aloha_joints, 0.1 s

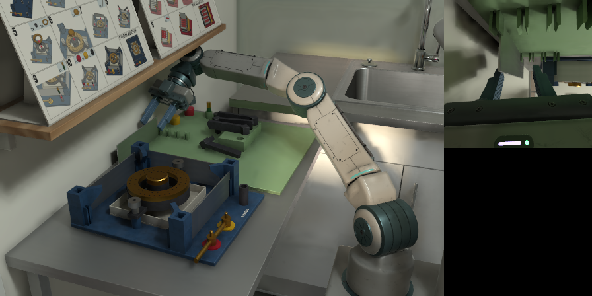R joints 49 54 59 52 11 85 -90, 683 -106 69, 21 80 -56, -98 19 -10, 45. Torso joints 141. Base. Camera 58 1060 623, 31 -85 -43, -94 -34 -1
[0.856, 0.938, 1.036, 0.900, 0.198, 1.481, -1.571, 0.41, 0.141, 0.000, 0.000, 0.000]

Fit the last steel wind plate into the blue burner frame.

[0.832, 0.960, 1.028, 0.863, 0.215, 1.527, -1.514, 0.41, 0.141, 0.000, 0.000, 0.000]
